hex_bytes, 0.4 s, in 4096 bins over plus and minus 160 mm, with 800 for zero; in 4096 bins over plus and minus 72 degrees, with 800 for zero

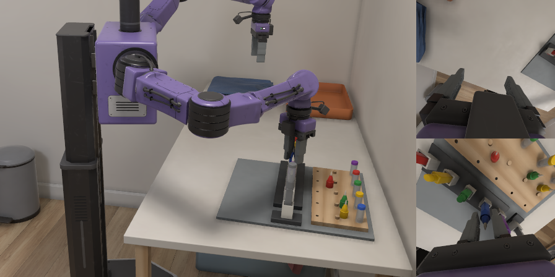R 265 574 1277, 1 100 0, 61 -1 -79, 29. L 198 404 1794, 0 100 0, 11 0 -99, 94. Base. Camera 1506, 1 38 92, 100 -4 0

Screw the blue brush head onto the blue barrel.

7FF802803801801678F5F800800800800800800000800800800
